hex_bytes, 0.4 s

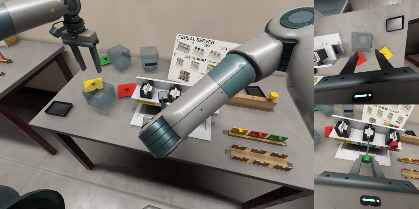R 51 468 341, 17 71 69, 98 -3 -22, 34. L -297 407 578, 0 100 0, -97 0 23, 66. Base. Camera 640, 0 75 66, 100 0 0

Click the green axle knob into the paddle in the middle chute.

8107F7824807805810CED7FC7FA8008008008007B2800800800
